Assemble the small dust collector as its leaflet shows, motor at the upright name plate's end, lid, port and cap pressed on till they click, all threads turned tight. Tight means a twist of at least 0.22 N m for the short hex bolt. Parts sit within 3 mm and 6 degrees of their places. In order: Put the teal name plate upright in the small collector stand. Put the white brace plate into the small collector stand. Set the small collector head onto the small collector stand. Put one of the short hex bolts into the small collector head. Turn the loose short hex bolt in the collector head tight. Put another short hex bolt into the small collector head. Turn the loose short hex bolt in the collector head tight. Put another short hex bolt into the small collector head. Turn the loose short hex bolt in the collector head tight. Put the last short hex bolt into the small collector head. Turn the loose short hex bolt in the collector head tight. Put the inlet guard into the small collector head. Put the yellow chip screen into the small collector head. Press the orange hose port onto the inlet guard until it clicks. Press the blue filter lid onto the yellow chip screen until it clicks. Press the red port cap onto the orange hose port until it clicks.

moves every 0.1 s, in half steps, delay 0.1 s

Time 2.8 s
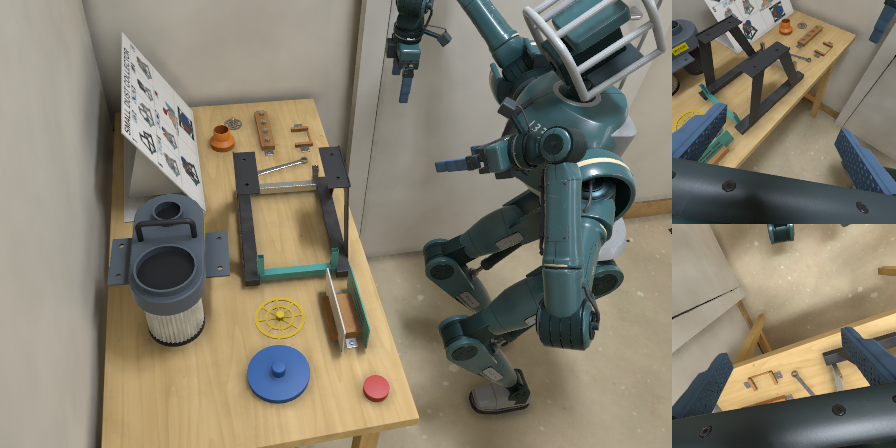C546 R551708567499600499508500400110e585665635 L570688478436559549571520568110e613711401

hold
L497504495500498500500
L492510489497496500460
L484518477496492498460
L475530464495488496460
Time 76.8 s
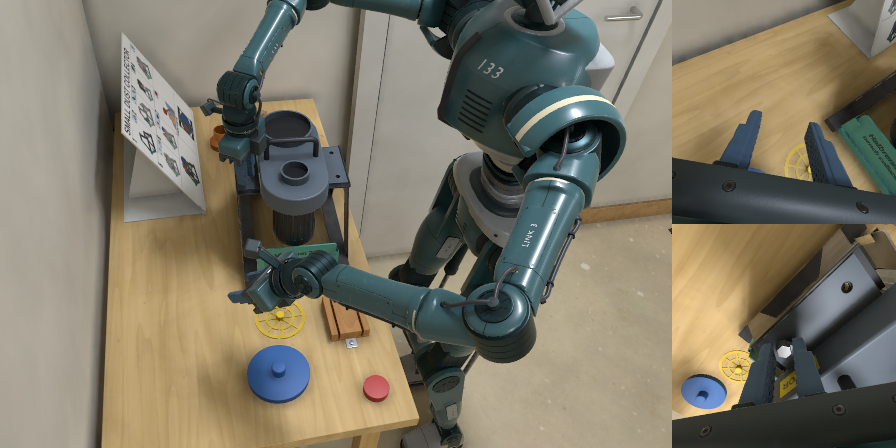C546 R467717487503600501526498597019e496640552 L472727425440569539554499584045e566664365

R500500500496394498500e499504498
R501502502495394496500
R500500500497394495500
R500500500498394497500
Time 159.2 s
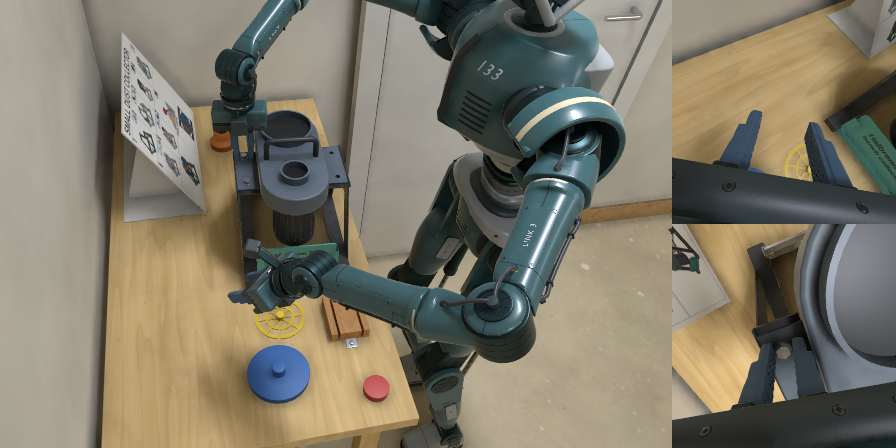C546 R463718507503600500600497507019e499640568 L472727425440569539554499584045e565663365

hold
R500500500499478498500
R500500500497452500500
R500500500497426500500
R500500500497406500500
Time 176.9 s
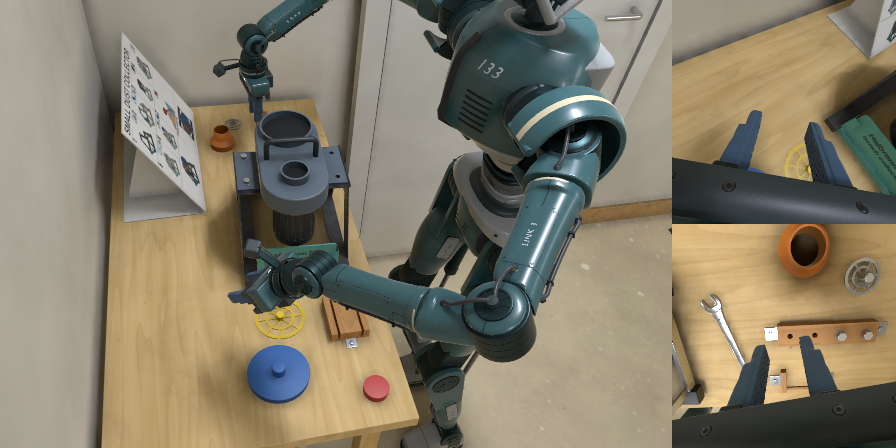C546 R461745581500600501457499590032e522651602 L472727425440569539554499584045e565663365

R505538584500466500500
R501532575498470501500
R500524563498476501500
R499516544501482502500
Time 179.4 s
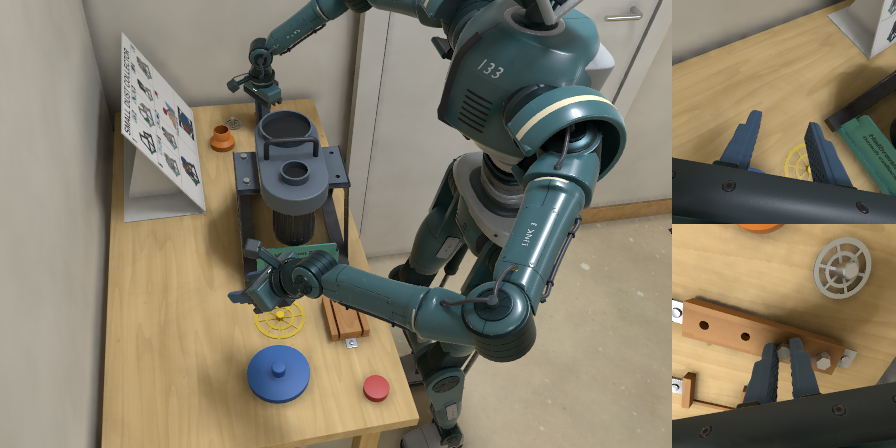C546 R464766602500600500431500573013e522663600 L472727425440569539554499584045e565663365

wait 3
R500494500
R500488500
R500476497e501478509
R503466491
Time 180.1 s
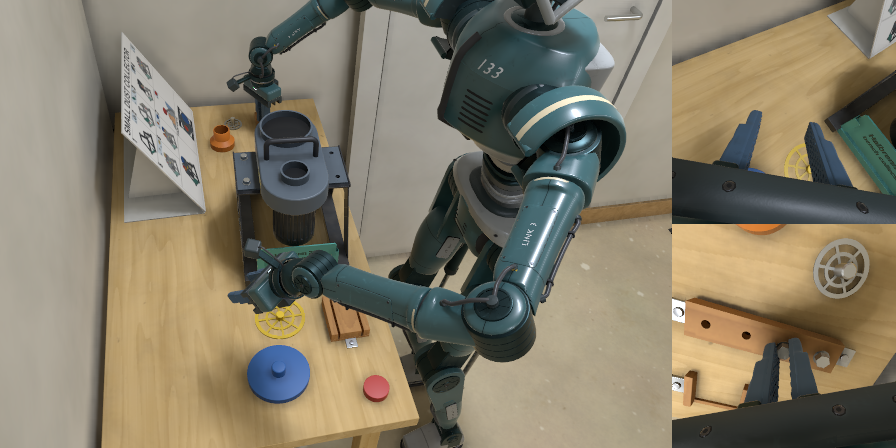C546 R463765602500600500431500573012e523663600 L472727425440569539554499584045e565663365

R507454475
R514448464
R518442446
R526440433
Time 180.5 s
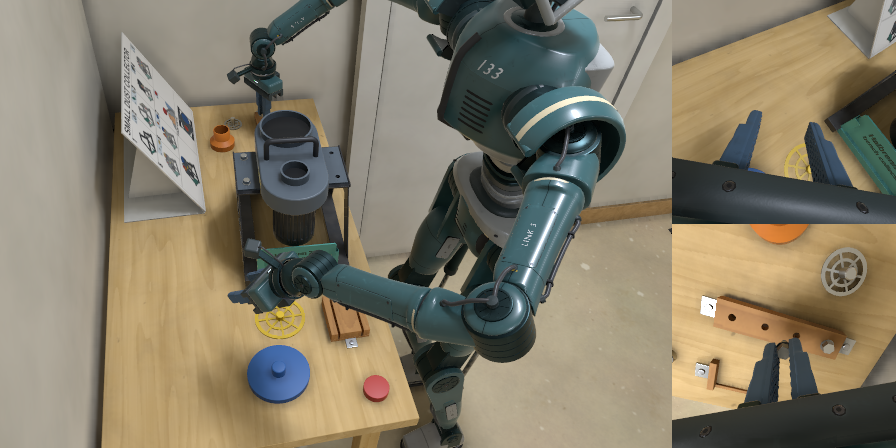C546 R465755597499600500431499573012e526655605 L472727425440569539554499584045e565663365

R533438428
R536438429
R538436432
R541436433
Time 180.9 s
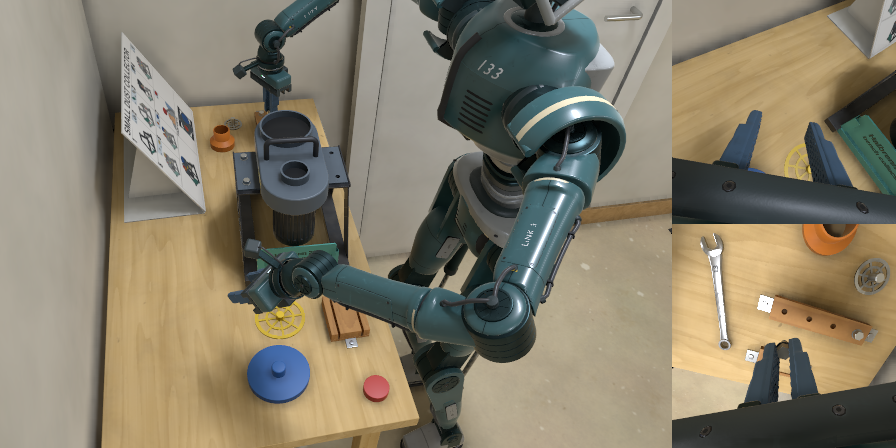C546 R472742582499600500431499573012e532649610 L472727425440569539554499584045e565663365

R545438432
R546440434
R549440437
R550440438
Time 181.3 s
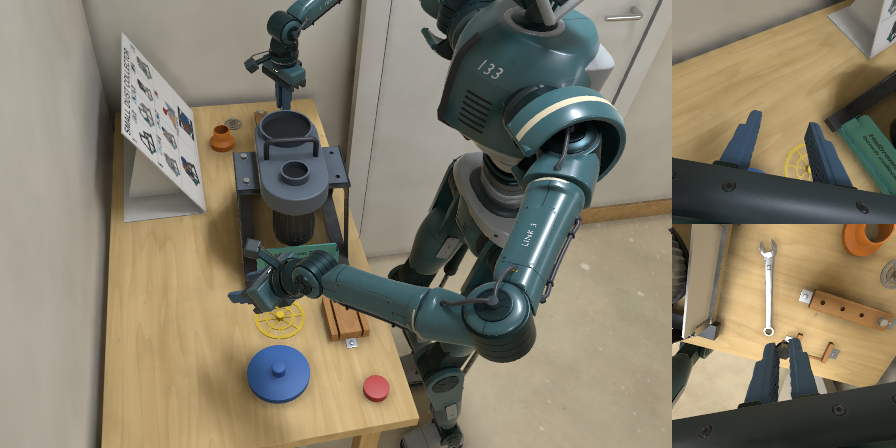C546 R481728567499600500431499573012e537647612 L472727425440569539554499584045e565663365

R553444436
R554448433e488486496
R554452433e482484491 Le498498501
R556452429e475486486
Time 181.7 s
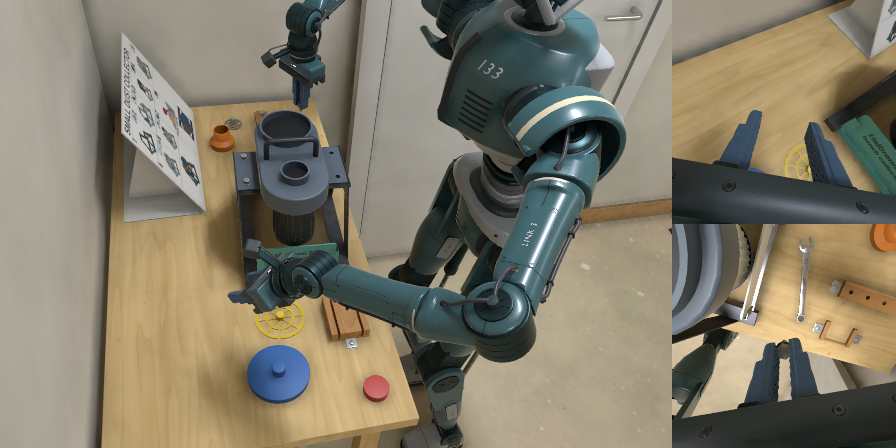C546 R491716555499600500432499573012e537645613 L472727425440569539554499584045e565663365

R557458428e466490480
R555466425e453484467
R550476421
R545484418
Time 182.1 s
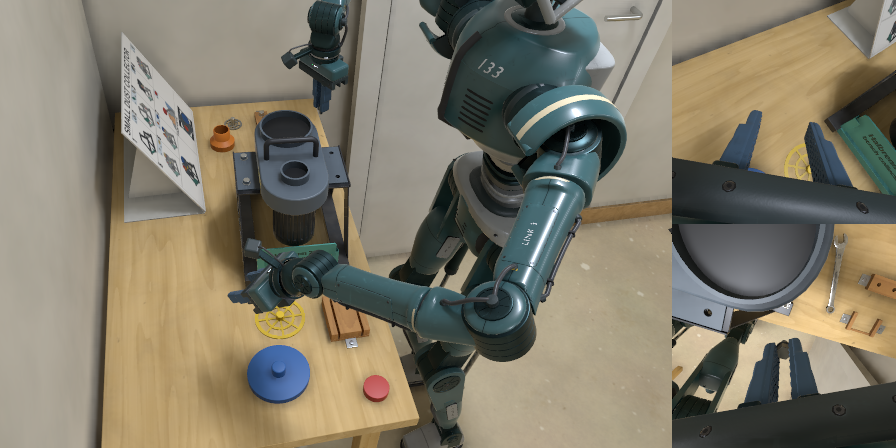C546 R505706537499600500431500573012e530641608 L472727425440569539554499584045e565663365

R539498412
R532510409
R522522409e425498403
R514530412e436504401
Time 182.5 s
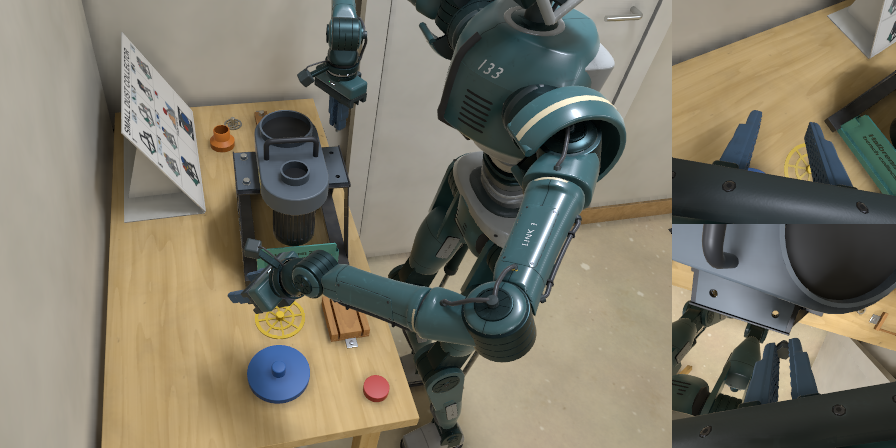C546 R514705518500600500431500573012e513639593 L472727425440569539554499584045e565663365

R508534421500500500500
R504532436
R499524457
R499516474
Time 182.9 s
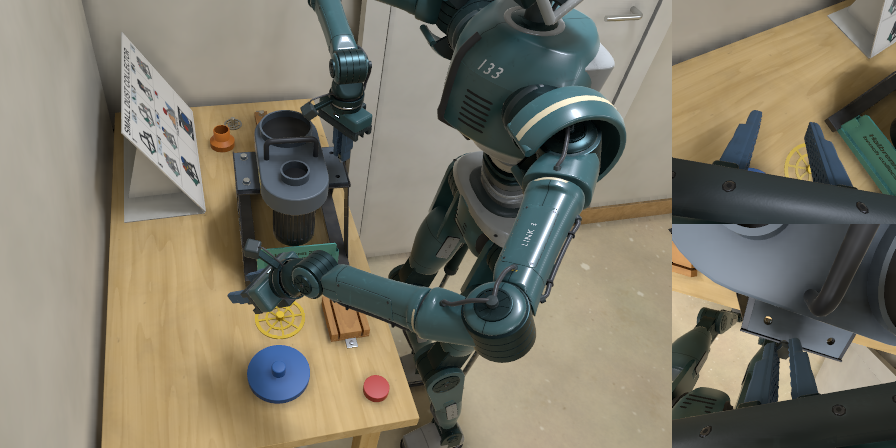C546 R516712501500600500431500573012e501641573 L472727425440569539554499584045e565663365

R499506488
R499502496
hold
hold
